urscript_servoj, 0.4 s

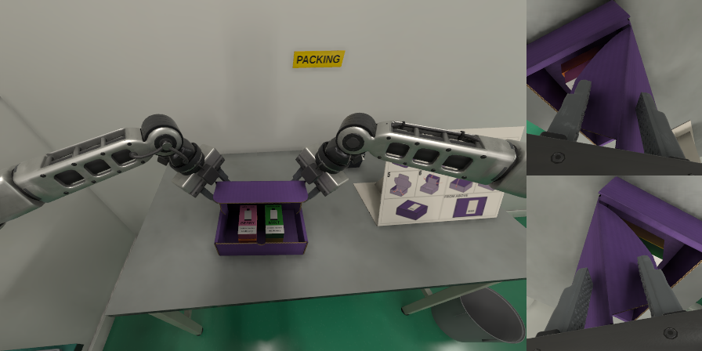R joints 76 44 -86 106 80 -65 114, 454 -99 177, 15 34 -93, -77 -55 -33, 45. L joints 63 45 -70 108 -105 74 -67, 451 113 177, 16 -34 -93, 78 -53 33, 45. Torso joints 487. Base. Head 0 45. Camera 121 0 562, 71 0 -71, 0 -100 0
servoj([1.3305, 0.7692, -1.5034, 1.8564, 1.4042, -1.1408, 1.9980]) # right
rq_move(150) # right
servoj([1.1058, 0.7871, -1.2237, 1.8836, -1.8310, 1.2882, -1.1773]) # left
rq_move(150) # left
set_torso([0.487])
set_base([0.000, 0.000, 0.0000])
set_head([0.0015, 0.7844])

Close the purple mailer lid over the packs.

servoj([1.2483, 0.8562, -1.5906, 2.0721, 1.0713, -1.0149, 2.1907]) # right
rq_move(152) # right
servoj([0.9818, 0.8769, -1.2854, 2.0983, -2.1259, 1.1584, -1.0322]) # left
rq_move(152) # left
set_base([0.000, 0.000, 0.0003])
